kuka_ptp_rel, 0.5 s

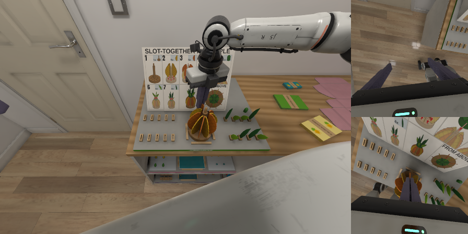R joints 104 49 -104 107 -82 84 55, 445 -227 156, 0 0 -100, 1 -100 0, 2. L joints -27 130 37 94 125 -91 26, 435 357 330, 0 0 -100, 0 -100 0, 128. Torso joints 368. Base. Head -18 52. Camera 141 -23 530, 58 -19 -79, -31 -95 0

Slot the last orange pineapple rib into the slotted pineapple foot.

R: PTP_REL {A1 -1.09, A2 -0.11, A3 -0.41, A4 0.22, A5 -1.03, A6 -1.05, A7 0.37}
R: GRIP(0.0)
